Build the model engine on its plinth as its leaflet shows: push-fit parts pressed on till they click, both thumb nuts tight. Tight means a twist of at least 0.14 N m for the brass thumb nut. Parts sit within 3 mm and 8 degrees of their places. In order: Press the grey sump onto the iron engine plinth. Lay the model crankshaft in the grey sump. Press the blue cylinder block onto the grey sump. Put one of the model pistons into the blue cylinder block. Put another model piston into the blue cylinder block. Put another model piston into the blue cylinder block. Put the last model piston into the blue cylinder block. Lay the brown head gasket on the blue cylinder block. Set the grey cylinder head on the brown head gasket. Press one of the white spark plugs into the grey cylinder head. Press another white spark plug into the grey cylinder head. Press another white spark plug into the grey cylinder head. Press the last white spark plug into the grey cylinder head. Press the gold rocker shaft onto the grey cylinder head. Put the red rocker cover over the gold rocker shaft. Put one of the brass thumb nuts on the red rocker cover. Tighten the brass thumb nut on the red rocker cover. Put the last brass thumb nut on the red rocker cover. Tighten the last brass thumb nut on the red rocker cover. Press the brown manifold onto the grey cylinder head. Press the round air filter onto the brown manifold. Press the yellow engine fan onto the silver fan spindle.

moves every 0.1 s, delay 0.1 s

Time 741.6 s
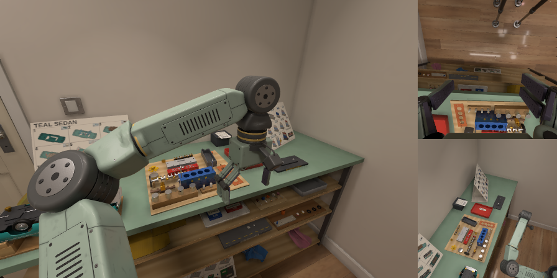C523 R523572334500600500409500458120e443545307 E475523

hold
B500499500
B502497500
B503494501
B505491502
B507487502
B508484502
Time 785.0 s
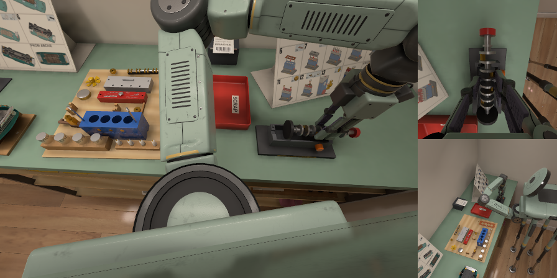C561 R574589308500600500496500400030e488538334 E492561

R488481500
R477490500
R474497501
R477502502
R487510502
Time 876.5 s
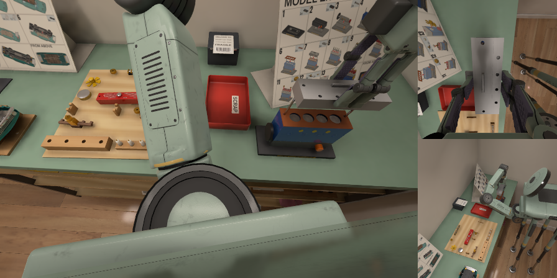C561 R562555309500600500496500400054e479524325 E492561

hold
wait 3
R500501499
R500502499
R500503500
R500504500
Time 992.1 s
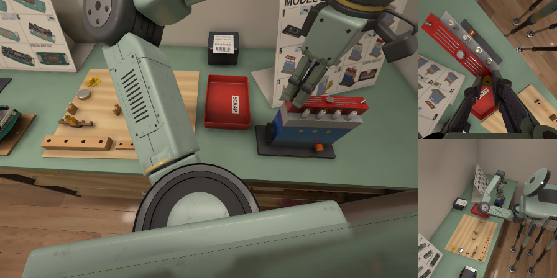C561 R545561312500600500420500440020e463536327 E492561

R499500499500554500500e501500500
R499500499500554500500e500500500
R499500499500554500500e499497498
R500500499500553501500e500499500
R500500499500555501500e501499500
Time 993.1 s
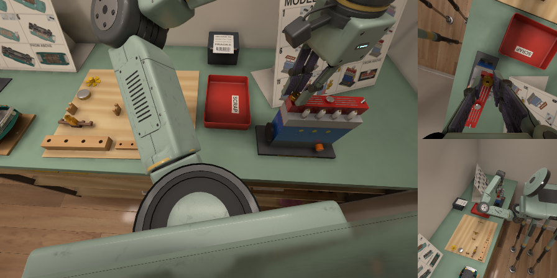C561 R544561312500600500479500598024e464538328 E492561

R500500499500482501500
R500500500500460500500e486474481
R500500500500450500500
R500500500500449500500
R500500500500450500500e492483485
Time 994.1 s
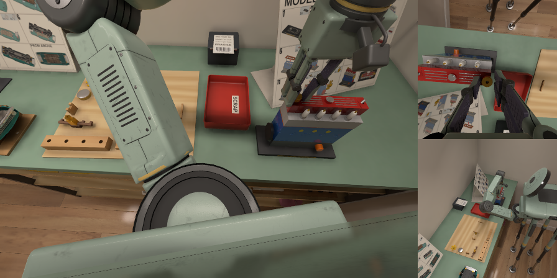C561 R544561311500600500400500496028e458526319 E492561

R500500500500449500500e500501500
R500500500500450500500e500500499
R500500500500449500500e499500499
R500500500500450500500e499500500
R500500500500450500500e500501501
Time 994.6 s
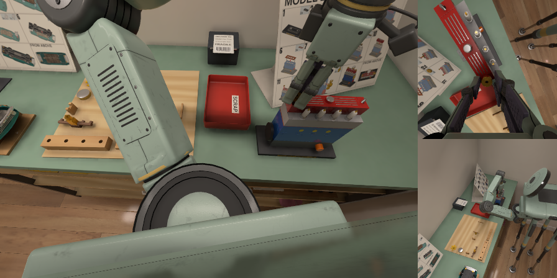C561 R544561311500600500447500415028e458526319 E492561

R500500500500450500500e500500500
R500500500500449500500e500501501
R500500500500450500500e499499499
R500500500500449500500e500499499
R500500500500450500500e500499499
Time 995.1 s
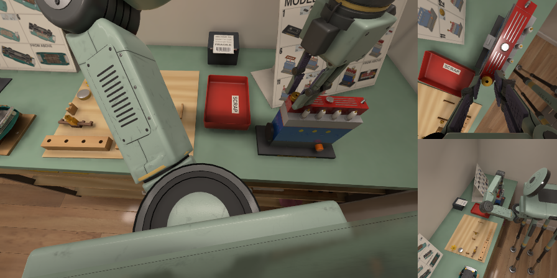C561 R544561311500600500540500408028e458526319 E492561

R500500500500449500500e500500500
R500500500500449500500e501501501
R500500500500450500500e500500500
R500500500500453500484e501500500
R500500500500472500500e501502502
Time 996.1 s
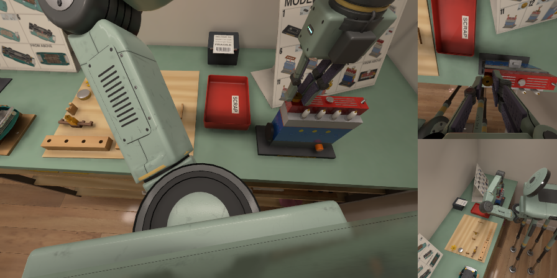C561 R544561312500600500600500503020e458527319 E492561

R500500500500500500490
hold
hold
R500500500500521500500
R500500500500542500500e513528523
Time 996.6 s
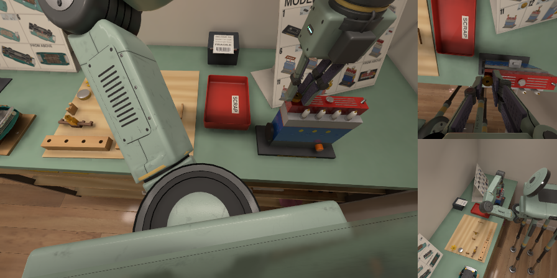C561 R544561312500600500600500499020e458527319 E492561

R500500500500549500500e512523519
R500500499500550500500e507513510
R500500499500549500500e503506504
R500500499500550500500e501502501
R500500499500550500500e499497498
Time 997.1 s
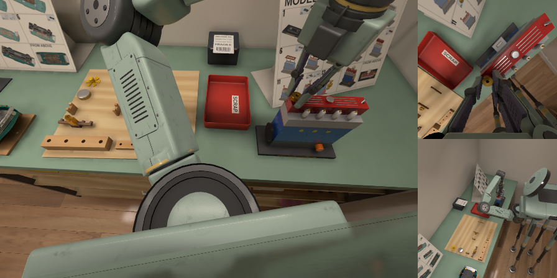C561 R544561312500600500559500419020e463536326 E492561

R500500499500549500500e499498499
R500500499500549500500e502502502
R500500499500550501500e501499500
R500500499500551501500e501498499
R500500499500551500500e500499499
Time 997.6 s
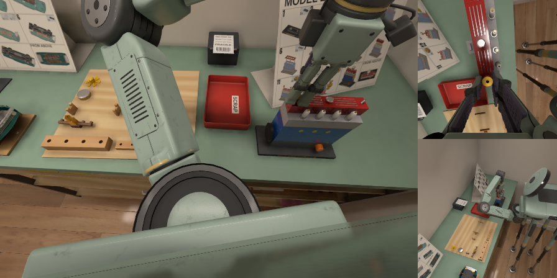C561 R544561312500600500469500405020e463536327 E492561

R500500499499549500500e499497498
R500500499499548500500e499497498
R500500499500550500500e502502502
R500500499500550500500e501501501
R500500499500551501500e500499500
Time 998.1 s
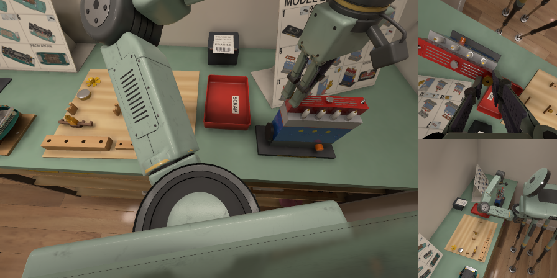C561 R545561312500600500405500469020e463536326 E492561

R499500499500550501500e500499499
R499500499500550500500e500501500
R499500499500549500500e499499499
R500500500500539501500e499497499
R500500500500527501500
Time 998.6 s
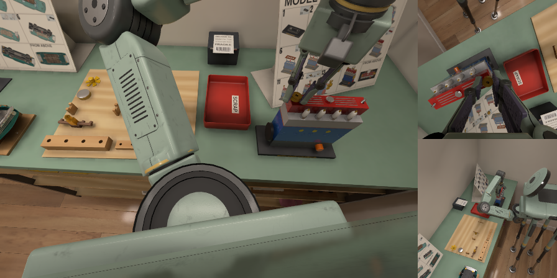C561 R544561311500600500413500550020e463535326 E492561

R500500500500517500500
R499500500500509500500
hold
hold
R500500500500507500500e497494496
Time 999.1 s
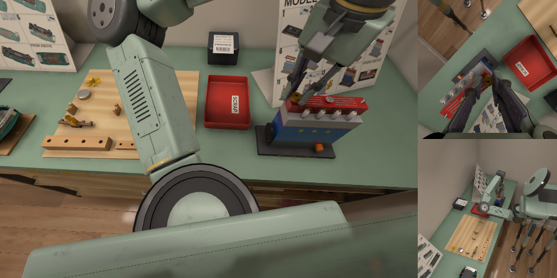C561 R544561312500600500431500572020e464537328 E492561

R500500500500512500500e495491493
R500500500500509500500
hold
R500500500
hold
R500500500500501500512
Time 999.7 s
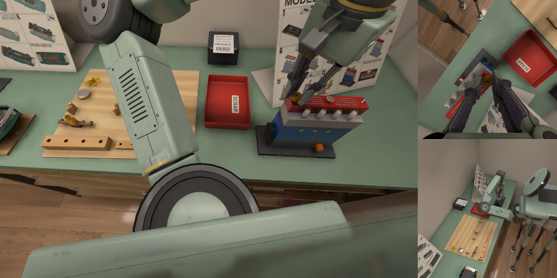C561 R545561312500600500439500579020e463535326 E492561

hold
hold
hold
hold
hold
R499490502500497500500
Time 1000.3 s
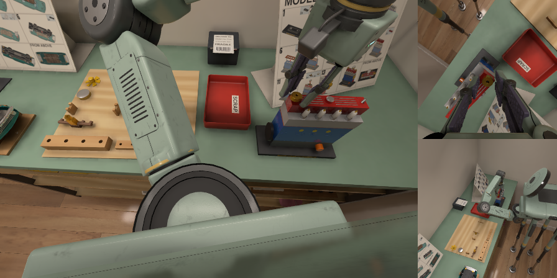C561 R545561312500600500440500580032e463535326 E492561

R498481505500491500494
R496484516500479500500e492484488
R494494528500468500500e486484484
R490502535500461500500e483487483
R487505538500456500500e483488483
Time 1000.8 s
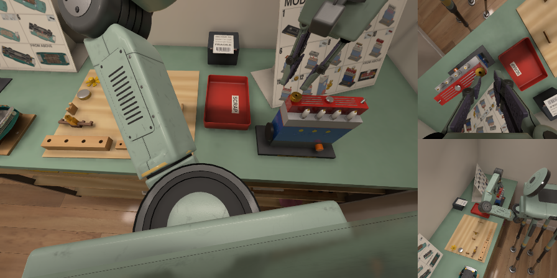C561 R543555317500600500423500564026e460529322 E492561

R486507538500455500500
R485508537501455500500e489501494
R483510537501454500500e490504496
R482511535501455500500e490500493
R480511533501456500500e490505497
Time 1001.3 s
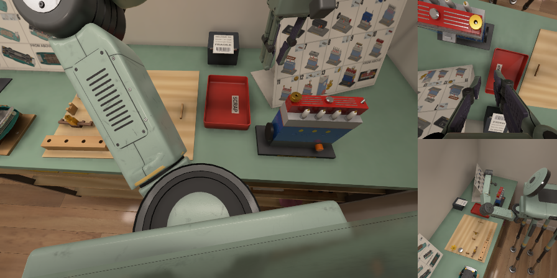C561 R535560339500600499403500477026e452527316 E492561

R479512533501456500500e490505497
R477513531500456500500e490504495
R475512529501456500500e489509497
R473513527501455500500e488506495
R471514525500455500500e488502492
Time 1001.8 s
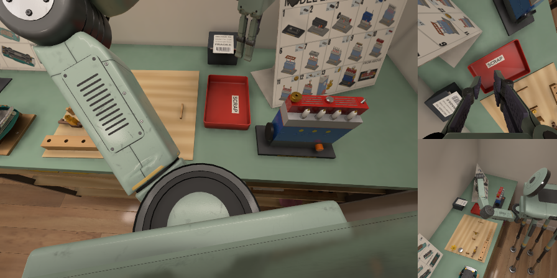C561 R522566357500600499453500412026e447530314 E492561

R468514522501455501500e486509494
R466515519501454501500e484509492
R466514515500456500500e485500486
R464513511500456500500e484499483
R462513506501456500500e480509485
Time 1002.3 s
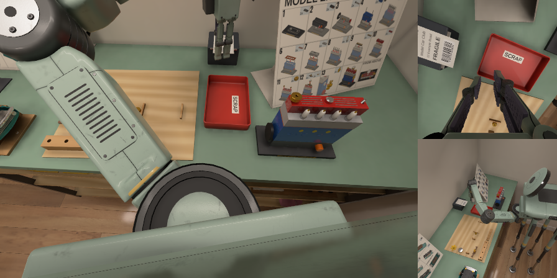C561 R505574368500600499537499407026e439532309 E492561

R461513502501456500500e479509483
R461512498500455500500
R462511494500455501500e481503477
R462510491500455501500e480508478
R462510489500456500500e482503474
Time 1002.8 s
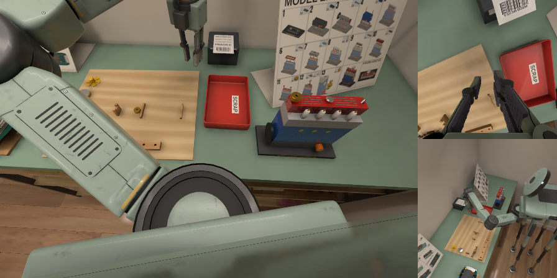C561 R483581368500600500595500468026e428535298 E492561

R463509485500455500500e484497469
R465507482500455500500e483506471
R465507481500455500500e484506470
R465508479499455500500e487499467
R467507477499455500500e489499466
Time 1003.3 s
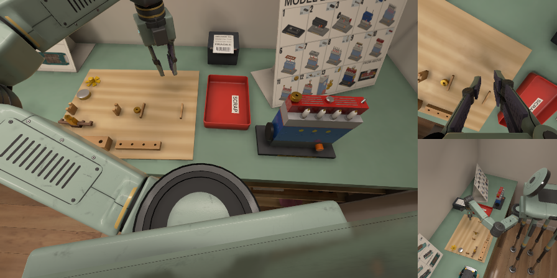C561 R463586360500600501586499551026e419538281 E492561

R468506475500455500500e487507465
R469506475500456500500e490504465
R469506473499455500500e495495463
R472507473499457500500e494504466
R474507473499459500500e494509468
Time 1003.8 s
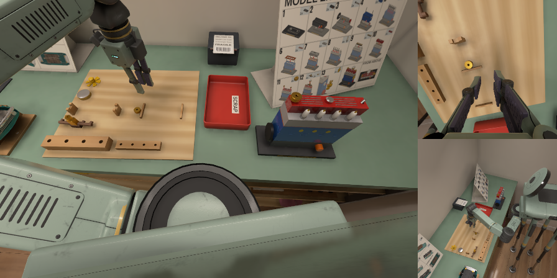C561 R446590346500600501519499598026e413538262 E492561

R481507480499468500500e497504475
R488507487500477500500
R495507494500489500500
R498506498
R500504500
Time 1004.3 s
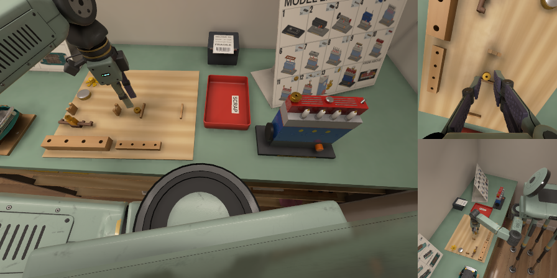C561 R437593337500600501468499595026e412540250 E492561

R500503500
R500502500
hold
hold
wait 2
R500504500
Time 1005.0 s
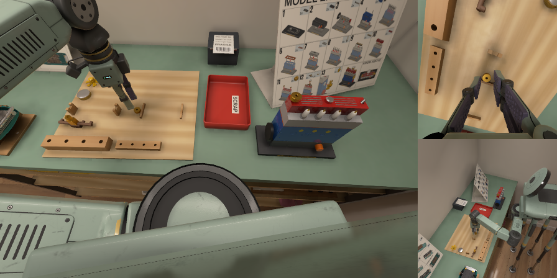C561 R437595337500600501468500595026e412541250 E492561

R500507499
R501508499
R501507499499499501500
R500506500
R500506501500500500500
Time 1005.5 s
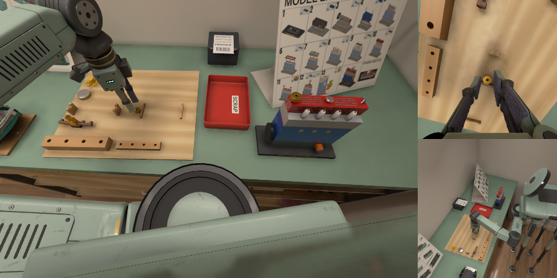C561 R437598336500600500467500594026e411541250 E492561

R500508500
R500509500
R500509500
R500509500
hold
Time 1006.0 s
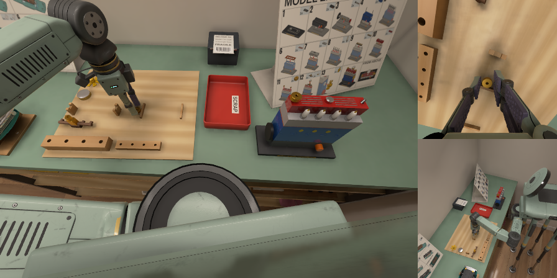C561 R437603336500600500467500594026e411543250 E492561

R500502500
hold
hold
R500500500500500500474
hold
hold
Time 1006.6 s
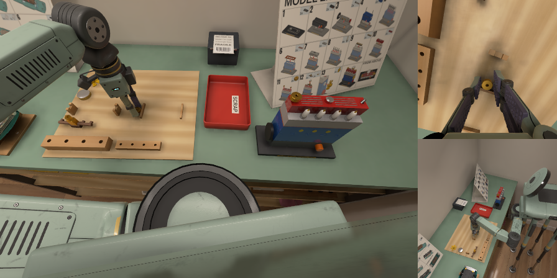C561 R437604336500600500467500594025e410544250 E492561

hold
hold
hold
R500498500
R500492500
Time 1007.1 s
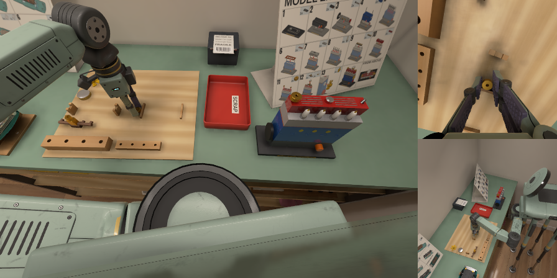C561 R437604336500600500467500594021e410544250 E492561

R500485500
R500484500
R500487500
R500492500
hold
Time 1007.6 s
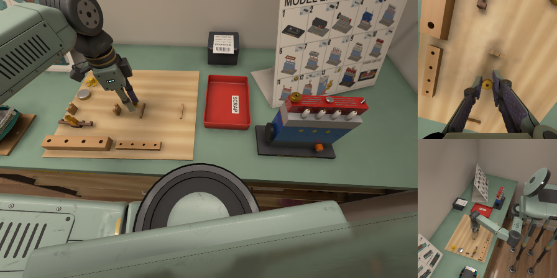C561 R437597336500600500467500594021e412541250 E492561

hold
hold
R513494500
R527488500
R539484501e501498516
R548482502e500503525
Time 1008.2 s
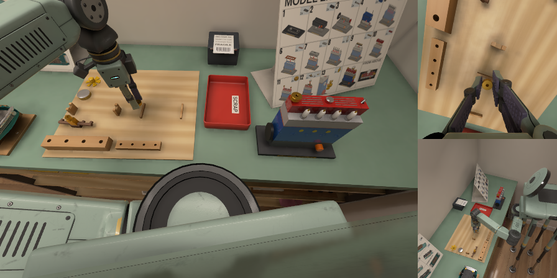C561 R442594336499600500467500594021e413538251 E492561

R551482502e505494528
R552481502e510484527
R551482503e513481527
R551483503e512489533
R551483502e511496538
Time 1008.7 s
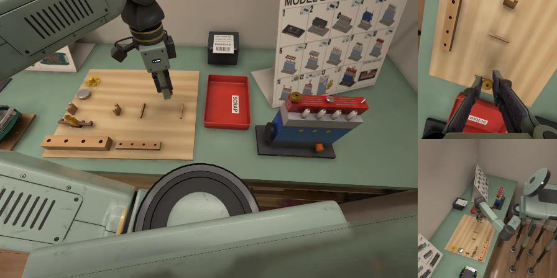C561 R470584338499600500467500594021e416533266 E492561

R551483501500502499500e516491536
R552483500500508500500e521486534
R552484499500513500500
R552484498500516499500e523495539
R551484498500516499500e524502543
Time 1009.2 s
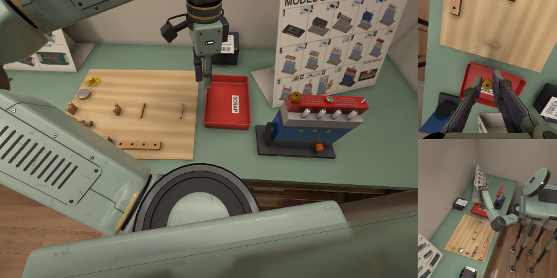C561 R499575338499600500478500597021e427526286 E492561

R552484496500517499500e529499540
R551485494500516499500e533491532
R551484492500516499500e536488528
R551485491500517500500e539496532
R551486489500517500500e542503535
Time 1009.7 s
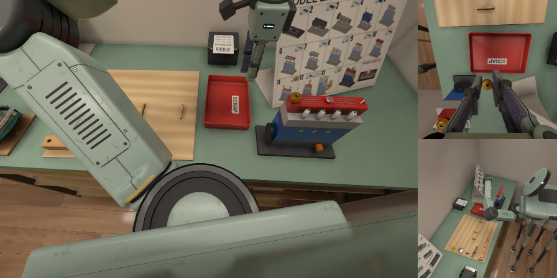C561 R527566335499600500509500600021e444523306 E492561

R550486487500516499500e542499528
R550486483500516499500e543493519
R549487480500517499500e546498520
R548489478500517499500e548505522
R547490476500516499500e549501515
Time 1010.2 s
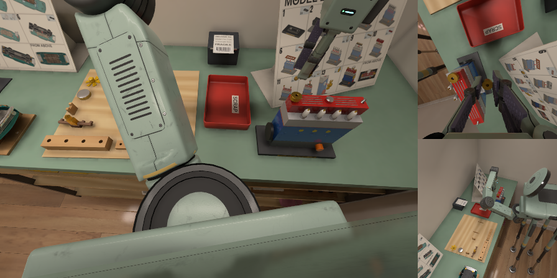C561 R554558327499600500540500592021e468522321 E492561

R544492472501511500500e545493505
R539494471501506500500
R529498476
R517503484e516500501
R507505492499500499500
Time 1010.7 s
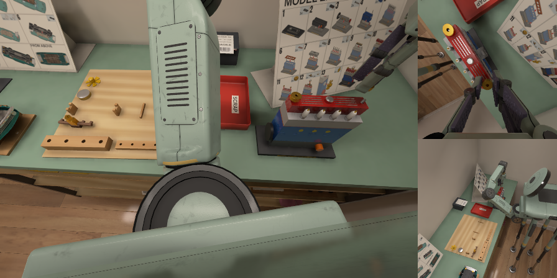C561 R577555313499600501556500583021e491519324 E492561

R502507497
R500506500
R500504501
R500502501
hold
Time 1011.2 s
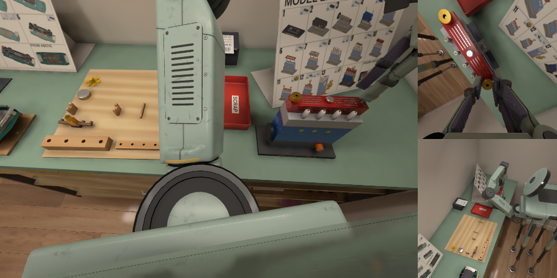C561 R579557311500600500556500583021e493520325 E492561

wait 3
R500501500
R499502500500500499500
R499504500
R500504500
R501505500
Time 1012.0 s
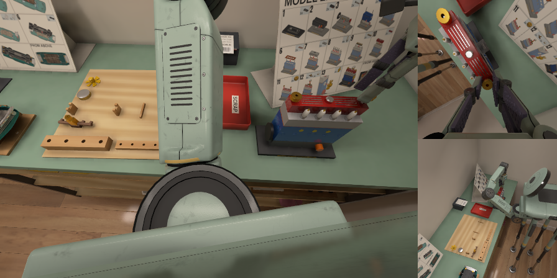C561 R578558311500600500555500583021e492521325 E492561

R501506500
R500507500
hold
R501507500500500501500
hold
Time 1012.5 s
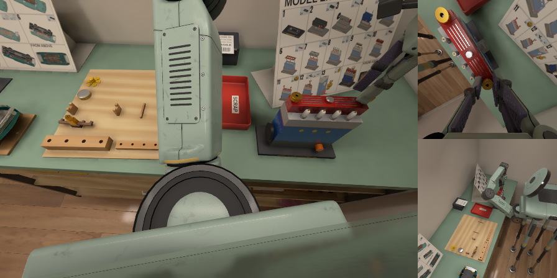C561 R579559311501600500555499583021e492521325 E492561

R501506500
R501501500
R501497500
R500496500
hold
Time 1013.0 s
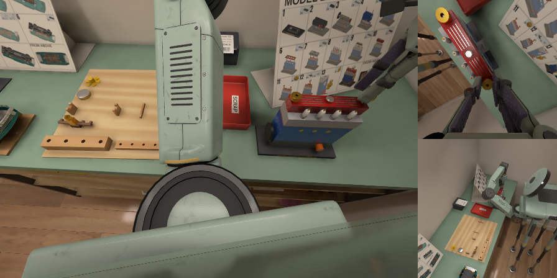C561 R579558311500600500555500583021e492521325 E492561

R500499500
hold
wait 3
R500501500
R501502499
R501504500
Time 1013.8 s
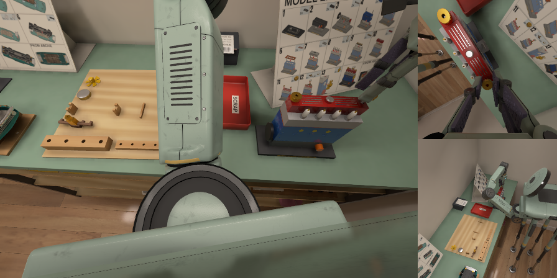C561 R579558311500600500555500583021e492520325 E492561

R500505500
R500505500
R500505500
hold
hold
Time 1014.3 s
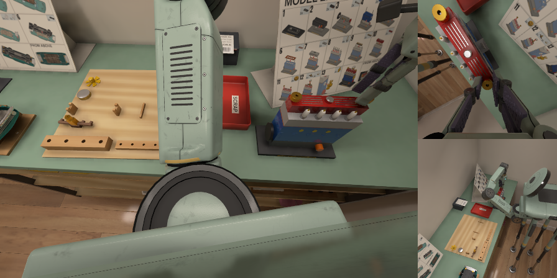C561 R579560311500600500555500583021e492521325 E492561

R500501499500501500510
R500501499500501500507
R500501500500500500500
hold
R500500500
R503500497e505504503
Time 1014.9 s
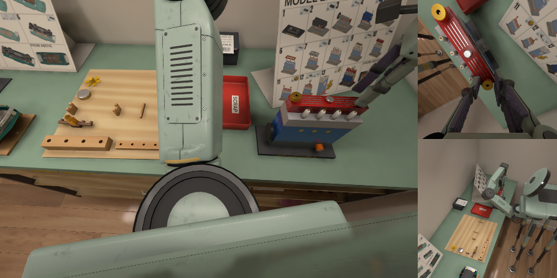C561 R579561311500600500556500583028e492521325 E492561

R505500496e509507505
R504500497e507505504
hold
hold
R500500500500500500472
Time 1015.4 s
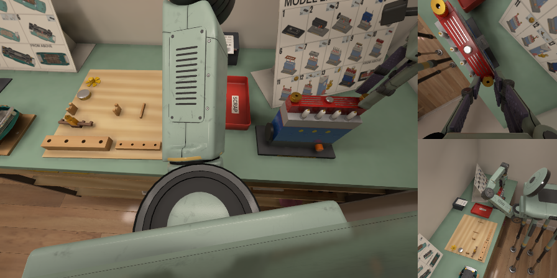C561 R580561310500600500556500583028e495523327 E492561

hold
hold
hold
hold
hold
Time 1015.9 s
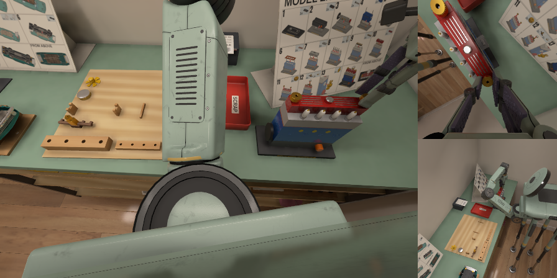C561 R580561310500600500556499583021e495523327 E492561

hold
hold
R500500500500504500500
R500500500500522500500
R500500500500542500500
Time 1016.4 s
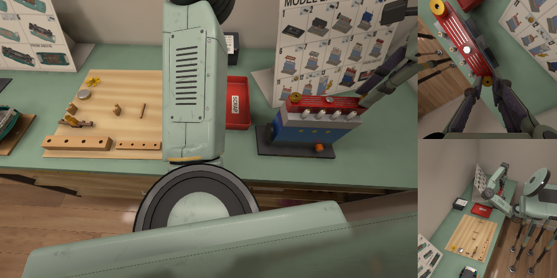C561 R580561310500600501558499582020e495524327 E492561

R500500499500552500500e512525514
R500500499500554500500
R500500499500554500500
R500500499500554500500e506511505
R500500499500554500500e499499499
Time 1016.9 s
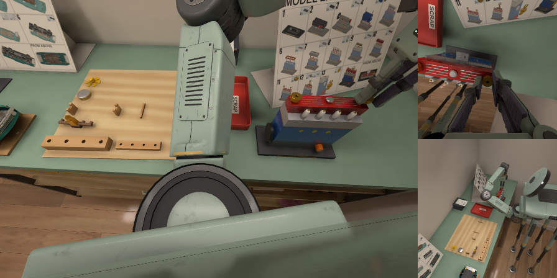C561 R580561310500600500600500504020e500535333 E492561

R500500499500554500500e499499499
R500500499500554500500e501501500
R500500499499553500500e500500500
R500500499499553500500e500499500
R500500499500554500500e500499500
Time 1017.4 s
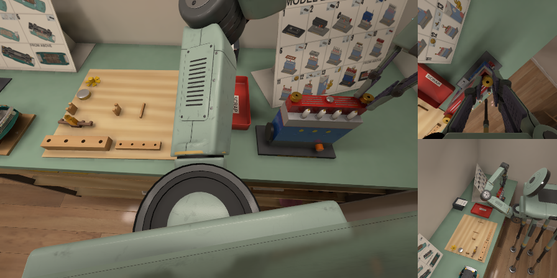C561 R580561310501600500557500418020e500535333 E492561

R500500499500553500500e500498499
R500500499500554500500e502503501
R500500499500554500500e501500500
R500500499500555500500e499496498
R499500498500554500500e501500500
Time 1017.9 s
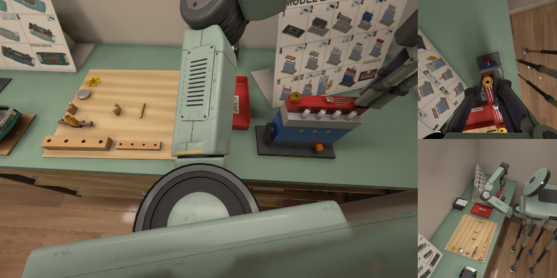C561 R580561310500600500460500408020e501536333 E492561

R499500499500553501500e501499500
R499500499500553501500e502500500
R499500499500553500500e501500500
R499500499500554500500e498496498
R499500499500554500500e500498499
